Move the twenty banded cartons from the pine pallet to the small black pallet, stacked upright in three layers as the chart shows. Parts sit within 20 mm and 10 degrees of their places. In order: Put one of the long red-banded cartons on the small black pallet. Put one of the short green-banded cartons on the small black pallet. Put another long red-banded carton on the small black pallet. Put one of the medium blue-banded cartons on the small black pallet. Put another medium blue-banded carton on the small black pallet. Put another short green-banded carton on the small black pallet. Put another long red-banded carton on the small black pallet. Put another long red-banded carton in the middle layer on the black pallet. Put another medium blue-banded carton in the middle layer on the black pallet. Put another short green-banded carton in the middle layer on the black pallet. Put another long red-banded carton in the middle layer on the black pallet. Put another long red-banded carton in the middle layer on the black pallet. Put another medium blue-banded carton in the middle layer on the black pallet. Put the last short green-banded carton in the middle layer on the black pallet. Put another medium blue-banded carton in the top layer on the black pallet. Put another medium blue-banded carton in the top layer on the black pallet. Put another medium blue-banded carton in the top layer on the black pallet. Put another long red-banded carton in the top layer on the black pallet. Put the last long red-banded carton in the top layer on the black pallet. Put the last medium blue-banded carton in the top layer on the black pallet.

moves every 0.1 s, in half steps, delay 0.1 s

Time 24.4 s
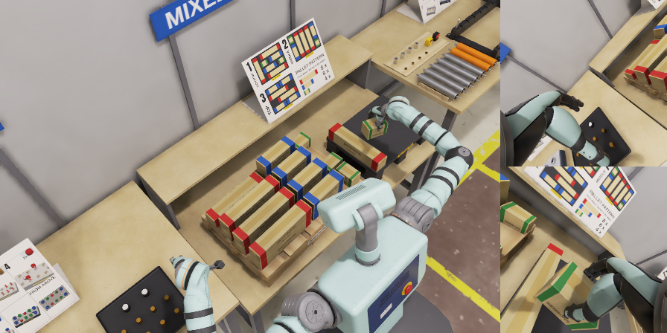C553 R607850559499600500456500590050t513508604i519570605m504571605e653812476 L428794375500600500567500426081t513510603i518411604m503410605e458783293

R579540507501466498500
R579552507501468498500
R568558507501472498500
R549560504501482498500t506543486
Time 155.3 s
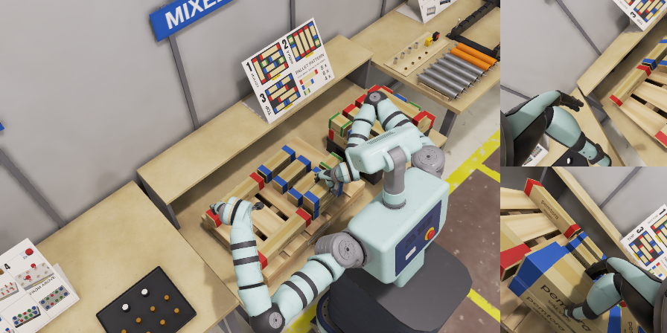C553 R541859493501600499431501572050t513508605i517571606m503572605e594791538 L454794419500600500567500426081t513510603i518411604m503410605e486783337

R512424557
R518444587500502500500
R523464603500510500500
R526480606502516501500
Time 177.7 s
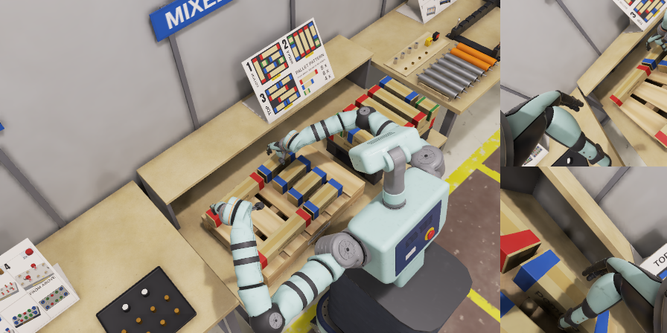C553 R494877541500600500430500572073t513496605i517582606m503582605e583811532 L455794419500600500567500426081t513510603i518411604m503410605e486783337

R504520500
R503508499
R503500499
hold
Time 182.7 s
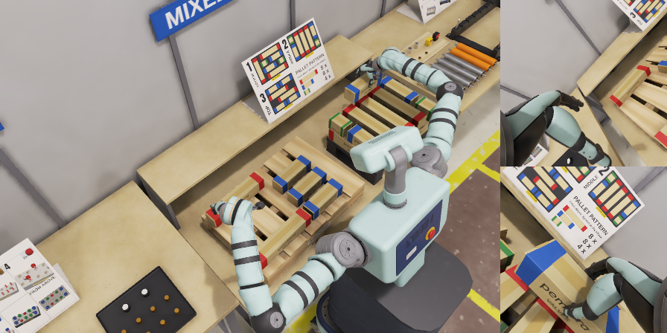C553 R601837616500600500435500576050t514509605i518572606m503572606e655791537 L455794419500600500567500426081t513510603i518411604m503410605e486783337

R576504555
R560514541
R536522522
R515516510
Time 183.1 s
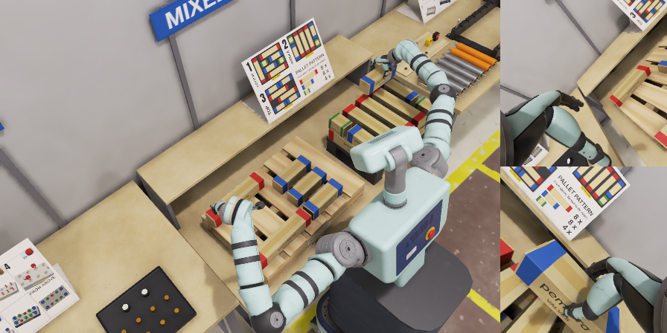C553 R617840627500600500435500576050t514509605i518572606m503572606e650796540 L455794420500600500567500426081t513510603i518411604m503410605e486783337

R506506501
hold
hold
hold
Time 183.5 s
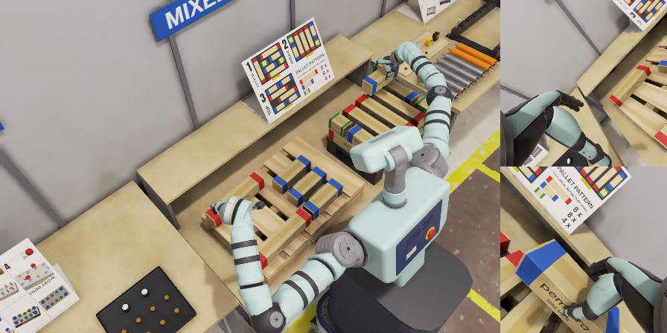C553 R618842628501600500435501576050t514509605i518572606m503572606e649797540 L455794419500600500567500426081t513510603i518411604m503410605e486783337

hold
R497494496
R495494496
R496494494e497494501
Re497494501
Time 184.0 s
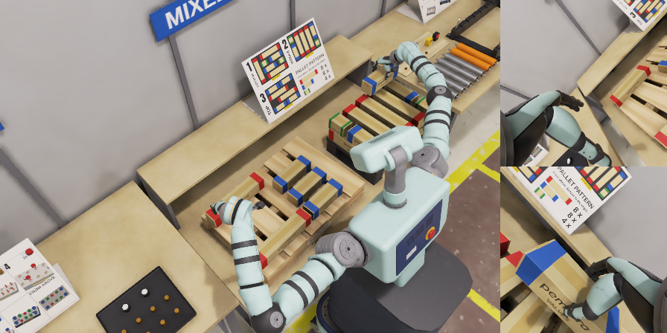C553 R617842628501600500435501576050t514509605i518572606m503572606e649796540 L455794419500600500567500426081t513510603i518411604m503410605e486783337

hold
R502492496499500502500
R502494496
R502506496
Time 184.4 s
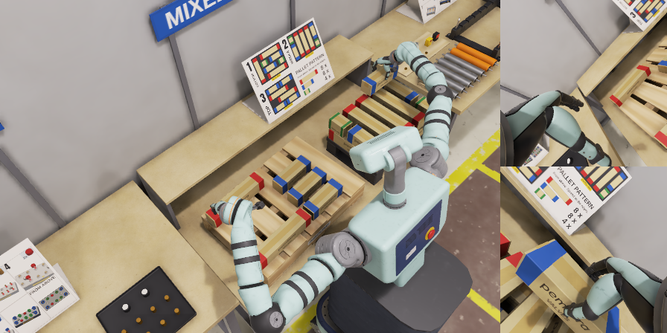C553 R617842627500600500435500576050t514509605i518572606m503572606e649796540 L455794419500600500567500426081t513510603i518411604m503410605e486783337

R502520496501498503500
R500526496
R502526496
R502514496
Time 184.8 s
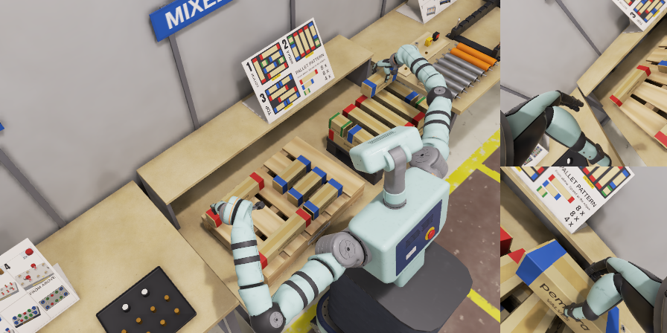C553 R617849627499600500434500575050t514509605i518572606m503572606e649799540 L455794419500600500567500426081t513510603i518411604m503410605e486783337

hold
hold
hold
Rt502537489i499475495m500485496
Rt500516498i499489499m500493499
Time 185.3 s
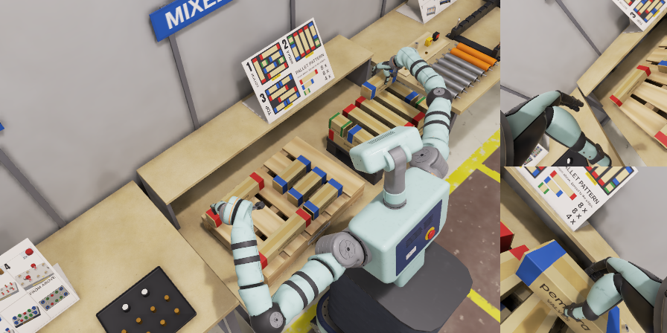C553 R617849627499600500434500575051t513508605i518572606m503572605e649800540 L455794419500600500567500426081t513510603i518411604m503410605e486783337

R500494496t500499500i500501500m500501500
R500492496
R501490498t500499500i501502500m500502500
R501488498i500502500m500502500
R500480496t500497499i500504500m500504500
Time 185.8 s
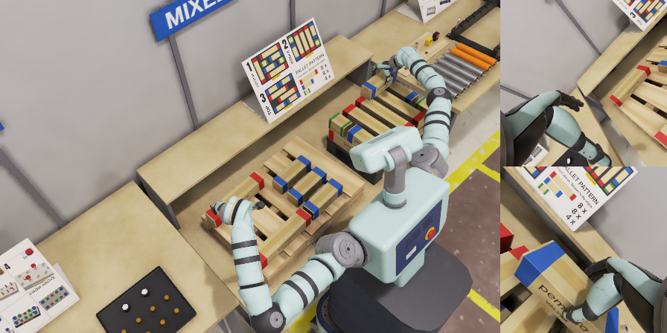C553 R617848627499600500434499575057t513505605i518575606m503575606e649799540 L455794419500600500567500426081t513510603i518411604m503410605e486783337

R498470495t500490499i500510500m500509500
R490448488t500486499i500510500m500511500
R477430478t500492500i500508500m500507500
R455432460t500498500i500502499m500502499
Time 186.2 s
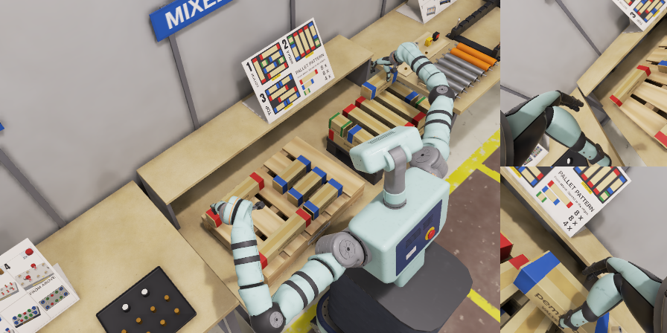C553 R615838625499600500434499575079t513493604i518586605m503585606e652794539 L455794419500600500567500426081t513510603i518411604m503410605e486783337

R436444444500498500500t500503501i500498500m500498500
R429456436i500498500m500498500e515464487
R424466432i500500499
R423472429i500502499
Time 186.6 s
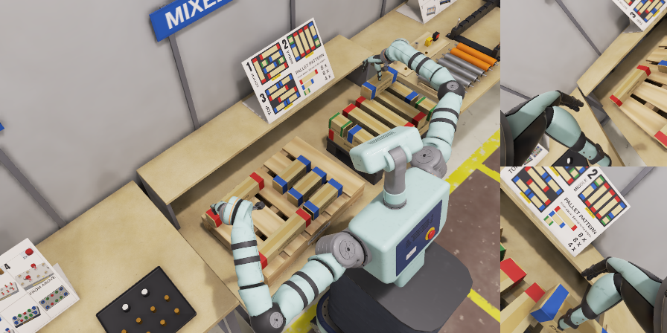C553 R599828613499600501434499575073t513496605i518580607m503583606e657786535 L455794419500600500567500426081t513510603i518411604m503410605e486783337

R424476427
R428482425
R429486423498498499500
R430490421
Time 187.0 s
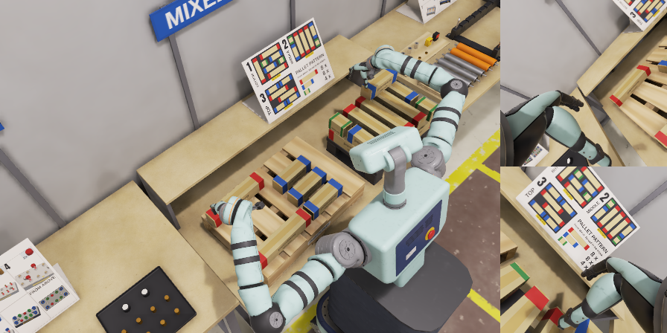C553 R580824595500600500433500575072t513496605i518579607m503583606e657784534 L455794419500600500567500426081t513510603i518411604m503410605e486783337

R431494419499498502500
R431500417499496502500
R436506417
R439510416
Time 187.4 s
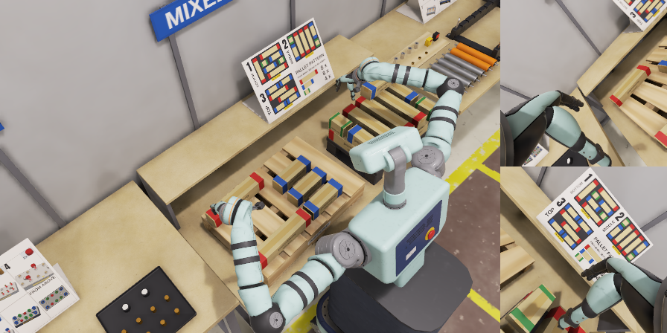C553 R566825579499600501432499574072t513496605i518579607m503583606e653783536 L455794419500600500567500426081t513510603i518411604m503410605e486783337

R441516415e460496514
R443522416500498500500
R446526415
R448532415
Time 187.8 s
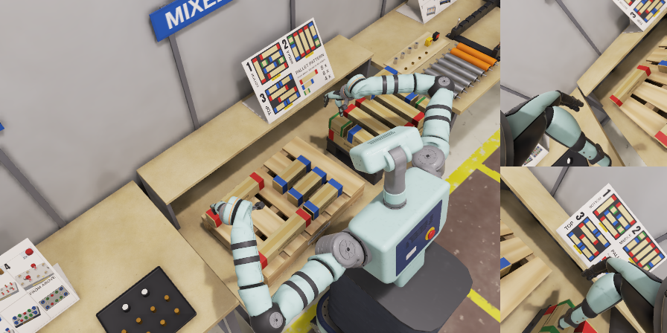C553 R553830561500600501432499573072t513496605i518579607m503583606e644783539 L455794419500600500567500426081t513510603i518411604m503410605e486783337

R450536415498498499500
R454540417
R456544416
R461548416
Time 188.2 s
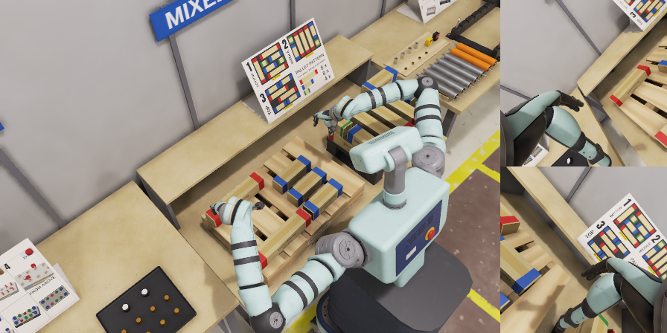C553 R541840543500600500431500573072t513496605i518580607m503583606e630787543 L455794419500600500567500426081t513510603i518411604m503410605e486783337

R463552417500498500500
R464554420
R465554421
R468556420e418530491
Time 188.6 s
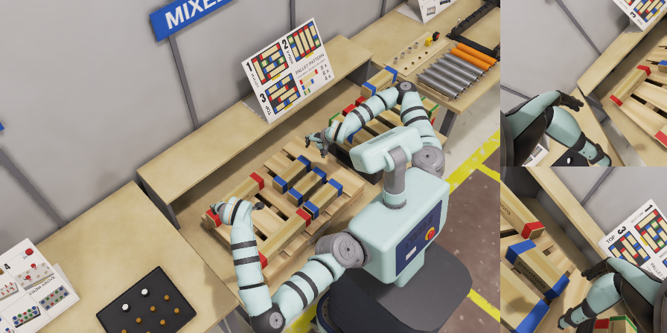C553 R532852525501600501431500572073t513496605i518580607m503583606e613793543 L455794419500600500567500426081t513510603i518411604m503410605e486783337

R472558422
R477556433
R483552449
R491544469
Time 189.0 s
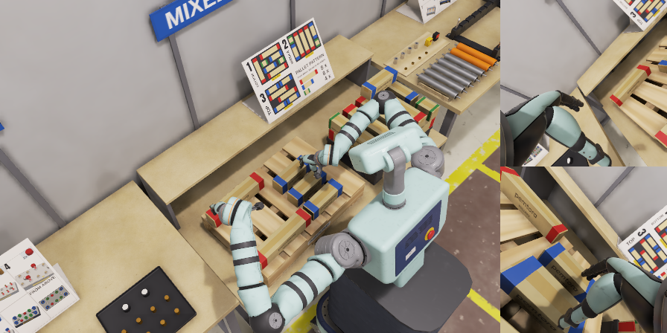C553 R526866510501600501431500572073t513496605i518580607m503583606e597801540 L454794419500600500567500426081t513510603i518411604m503410605e486783337

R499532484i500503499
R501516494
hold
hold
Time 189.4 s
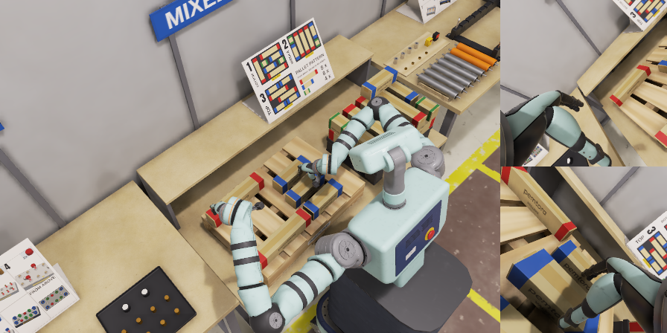C553 R525870508501600500431500572072t513496605i518580607m503583606e595805539 L455794419500600500567500426081t513510603i518411604m503410605e486783337

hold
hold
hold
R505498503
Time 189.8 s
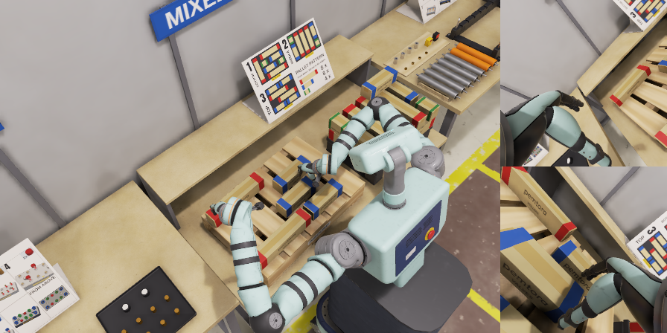C553 R525870508500600500431500572072t513496605i518579607m503583606e595805539 L455794419500600500567500426081t513510603i518411604m503410605e486783337

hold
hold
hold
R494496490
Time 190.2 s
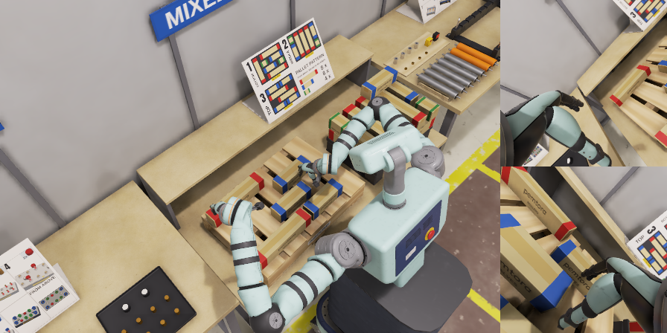C553 R526870508500600500431500572072t513496605i518579607m503583606e595805539 L455794419500600500567500426081t513510603i518411604m503410605e486783337

R482496478
R468496462
R452496448
R447498440499502502500
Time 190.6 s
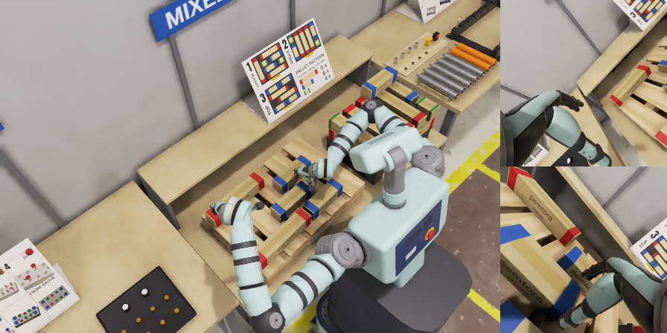C553 R516870499501600500431500572072t513496605i518580607m503583606e585806534 L455794419500600500567500426081t513510603i518411604m503410605e486783337

R449496444
R463496457
R477496473
R491496487
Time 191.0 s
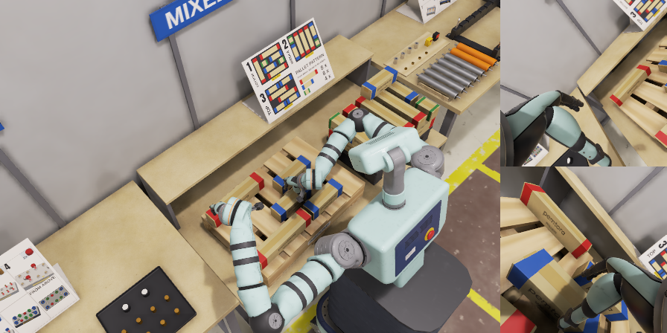C553 R508870491500600500432500573073t513496605i518580607m503583606e575807527 L454794419500600500567500426081t513510603i518411604m503410605e486783337

hold
hold
hold
R503506499t500501500i500505499m500498500
R501518498t500502500i500503499
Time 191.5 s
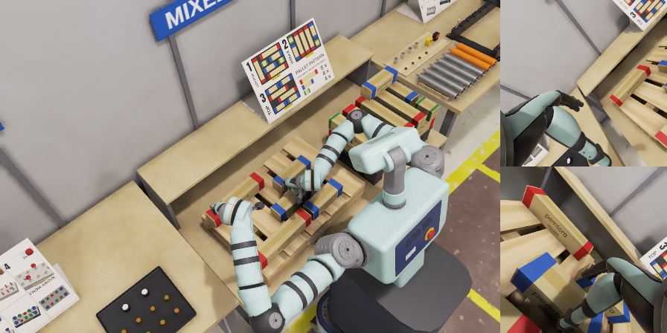C553 R508870491500600500431500573073t513496605i518580607m503583606e574808527 L455794419500600500567500426081t513510603i518411604m503410605e486783337

R502530501500502500500
R502536501
R503530499i500502499
R503522499
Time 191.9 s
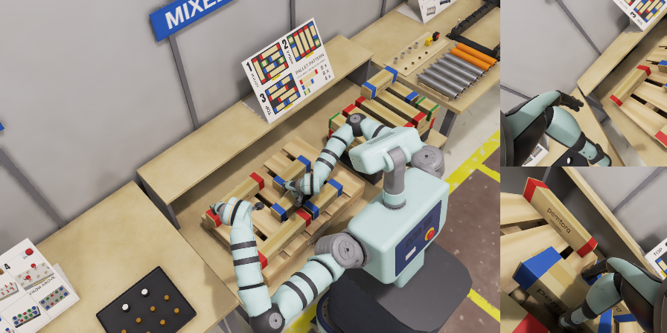C553 R508878491500600500432500573070t513498605i518580607m503581606e574813525 L455794419500600500567500426081t513510603i518411604m503410605e486783337

Rt500504501i500504499m500499500
Rt500507501i500502500m500497500
R504498500t500508501i500501500
Rt500507500i500499500
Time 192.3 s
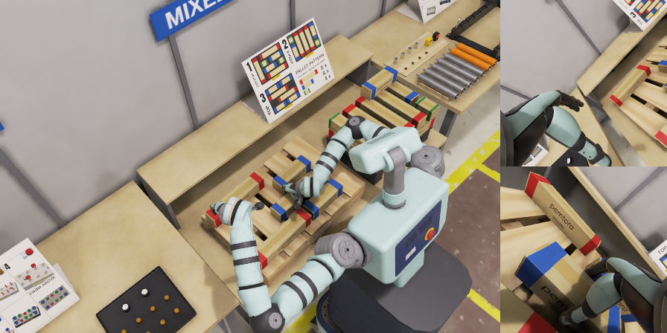C553 R508880491500600500432500573065t513502606i518582607m503579606e574814525 L455794419500600500567500426081t513510603i518411604m503410605e486783337

Rt500506500i500497501m500498500
Rt499496499i500501499m500496500
Rt499492499i500497499m500490500
Ri500494499m500488500
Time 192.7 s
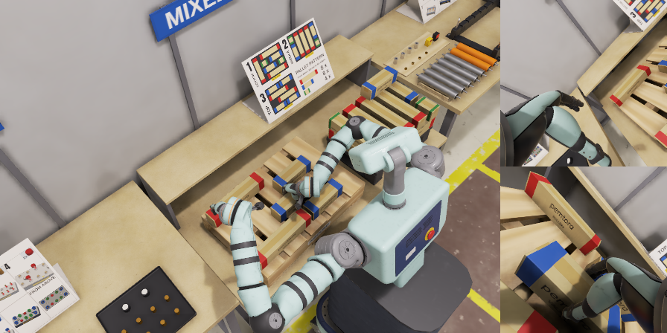C553 R508880491500600500432500573061t513503605i517580606m503575606e574814525 L455794419500600500567500426081t513510603i518411604m503410605e486783337

R503494499t500495499i500492499m500501500
R503480499i500492499
R503462499i500491499m500506499e498472504
R504436502t500506501i500498500m500495499e499452506
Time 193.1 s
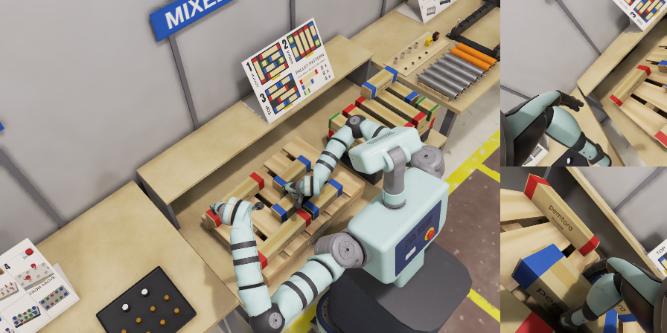C553 R508875491500600500432500573060t513499604i517568605m503575605e574811526 L455794419500600500567500426081t513510603i518411604m503410605e486783337

R506414505t501525499i500489499m500488498
R511402514t502541494i500480496m500482497
R516398521t503542488i500475493m500483496
R525400535t500488500i500503501m500500501
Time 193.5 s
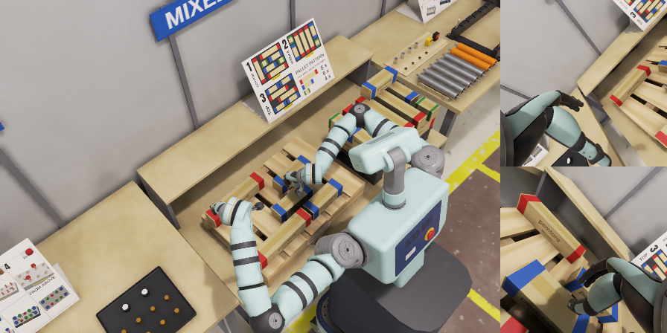C553 R510856493500600500432500573008t514534601i517550602m503558603e577797529 L455794419500600500567500426081t513510603i518411604m503410605e486783337

R535408546t499479504m500504503
R545422558t499484505i500511504m500505503
R551434568t499495501i500505501m500502501
R559444576i500502500
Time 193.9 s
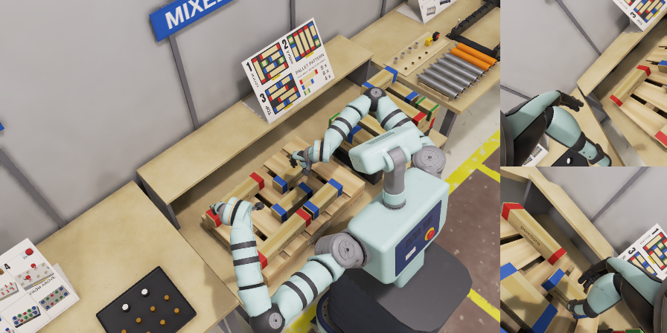C553 R519839506499600500432500573031t513518605i518561605m503562605e593786537 L455794419500600500567500426081t513510603i518411604m503410605e486783337

R564452578
R567458577
R569460576
R571462573500502500500
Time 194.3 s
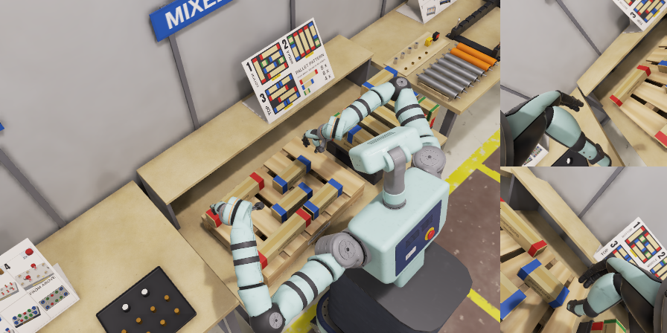C553 R535828524499600500432500573033t513516605i518562605m503563605e616783542 L455794419500600500567500426081t513510603i518411604m503410605e486783337

R574466572
R577468571
R579472570501502498500
R583476567
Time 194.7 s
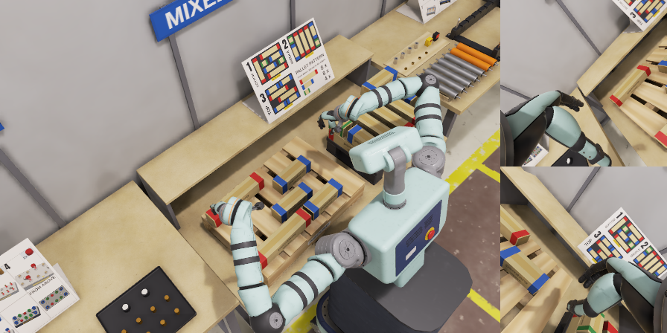C553 R552822540499600500433499574033t513516605i518562605m503563605e639782540 L455794419500600500567500426081t513510603i518411604m503410605e486783337

R585480564
R585484562
R588486561
R590490557500502500500
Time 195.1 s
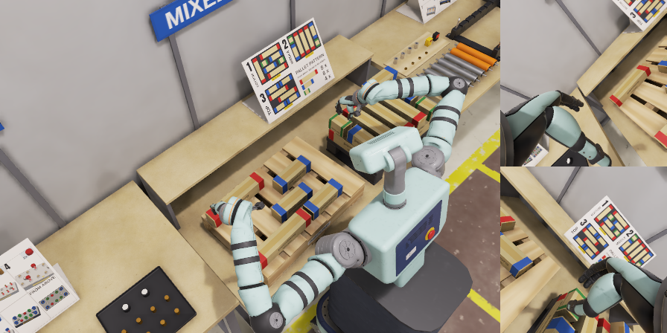C553 R569820552499600500433499574033t513516605i518562605m503563605e661780531 L455794419500600500567500426081t513510603i518411604m503410605e486783337

R592494554
R593498552
R594500548
R596504545501502498500
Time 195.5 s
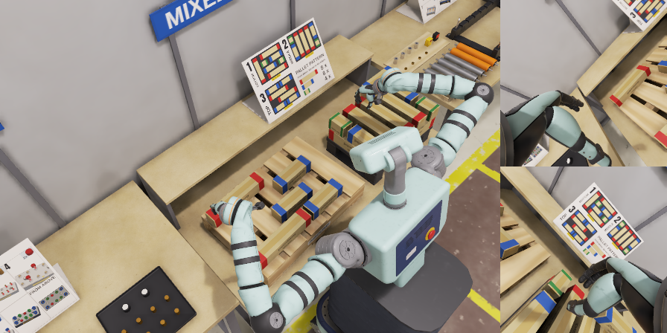C553 R590820563499600500433499575033t513516605i518562605m503563605e675777517 L455794419500600500567500426081t513510603i518411604m503410605e486783337

R598508541
R599514540
R600516538e529498459
R600518533e527504464
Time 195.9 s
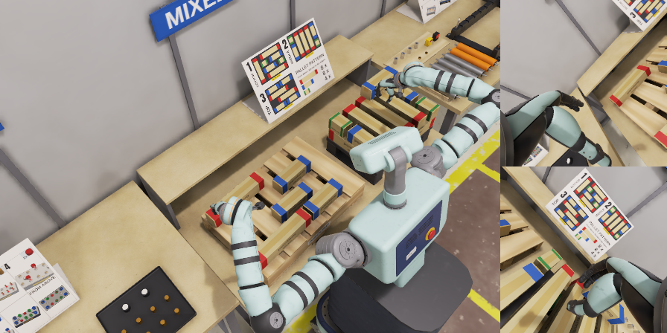C553 R612823572499600500434499575033t513516605i518562605m503563605e683775506 L455794419500600500567500426081t513510603i518411604m503410605e486783337

R599522531500502500500e520504468
R600526527e516506472
R599528524e516510477
R599530522
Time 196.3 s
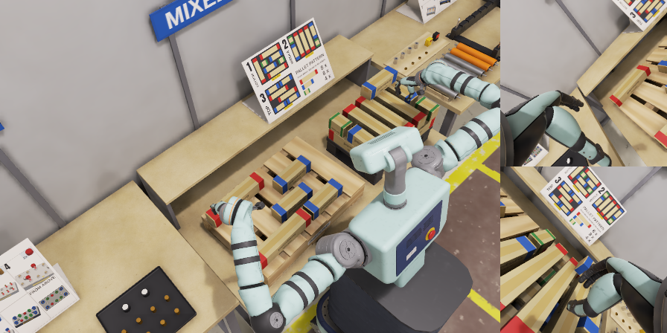C553 R634829578499600500435499576033t513516605i518562605m503563605e688776499 L455794419500600500567500426081t513510603i518411604m503410605e486783337

R596534518
R584538515
R571540510
R547536505
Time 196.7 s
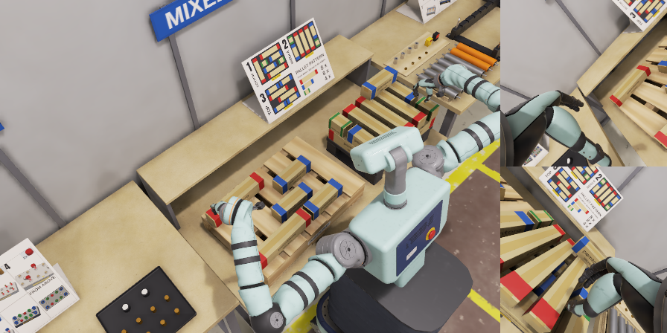C553 R653838581499600500435499576033t513516605i518562605m503563605e690780496 L455794419500600500567500426081t513510603i518411604m503410605e486783337

R521528502
R507514499
hold
R501498498
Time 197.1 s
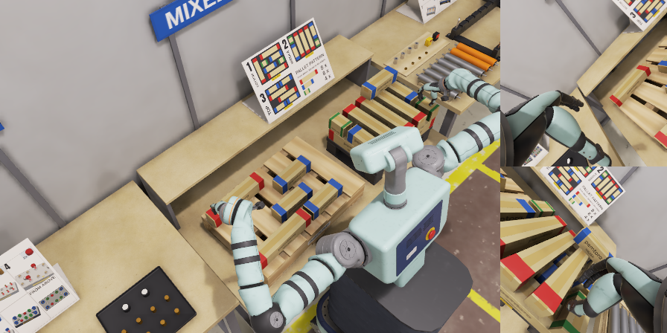C553 R656842582500600500435500576033t513516605i518562605m503563605e690781497 L455794419500600500567500426081t513510603i518411604m503410605e486783338

hold
R501494498t500498500i500502500m500502500
R501478498t500492500i500508500m500508500
R496464498t500487500i500513500m500513500
R479456498t500483500i500517500m500516500
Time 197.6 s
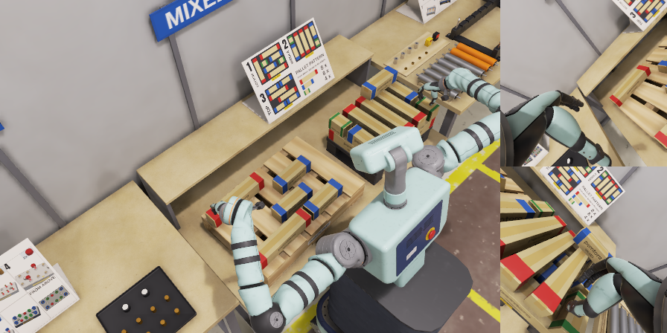C553 R656840582499600500435499576042t513513605i518567605m503567605e690780496 L455794419500600500567500426081t513510603i518411604m503410605e486783337

R454456498t500485500i500514500m500514500
R425474499
R402496496
R392508494500500500500
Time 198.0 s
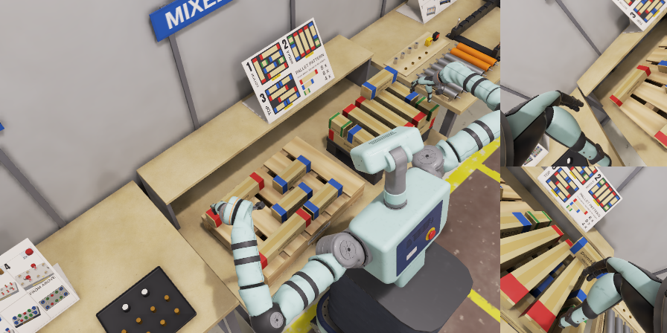C553 R640834582500600500435500576075t512495605i518583605m503583605e687777500 L455794419500600500567500426081t513510603i518411604m503410605e486783338

R391514491
R393516486
R393516481
R395516478
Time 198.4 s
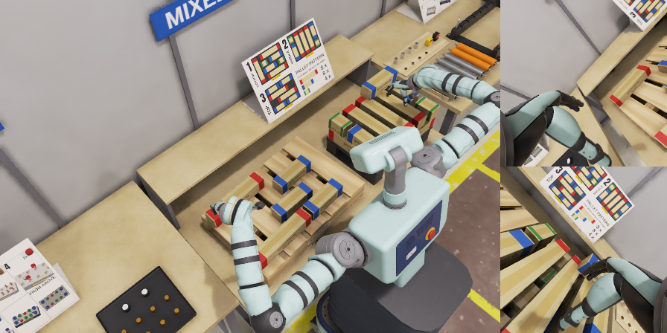C553 R619837581500600500435500576075t513495605i518583605m503583605e680776511 L455794419500600500567500426081t513510603i518411604m503410605e486783337

R394516475
R397518469
R397516465
R399516461
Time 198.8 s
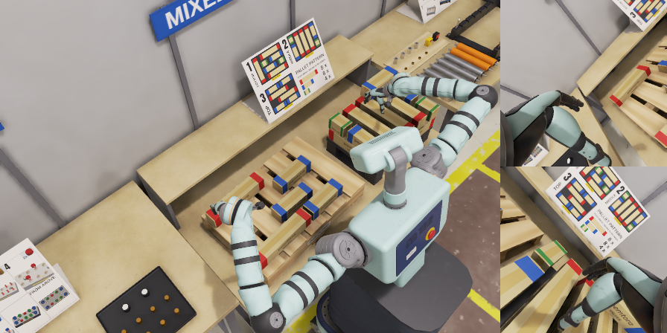C553 R595842575500600500435500576075t513495605i518583605m503583605e671781523 L455794419500600500567500426081t513510603i518411604m503410605e486783337

R401516456e439522552
R404516451500498500500
R406516447
R408518442
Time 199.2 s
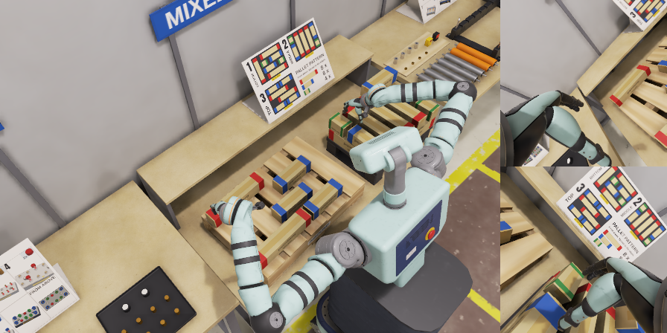C553 R573846566501600500434500575075t513495605i518583605m503583605e657786534 L455794419500600500567500426081t513510603i518411604m503410605e486783337

R413516437
R417516433
R419516429
R421516425e405518520
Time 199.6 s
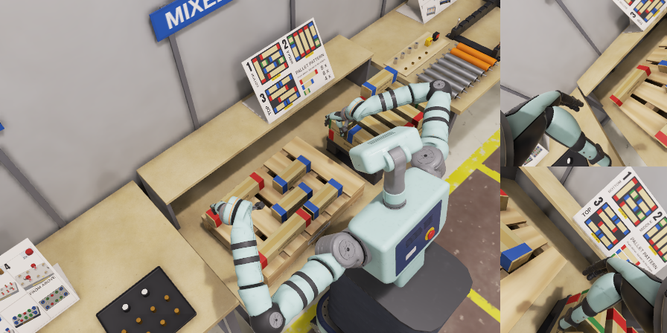C553 R553851552501600500434501575075t513495605i518583605m503583605e639791542 L455794419500600500567500426081t513510603i518411604m503410605e486783337

R425518421e398514512
R430518416
R433516414
R438516414
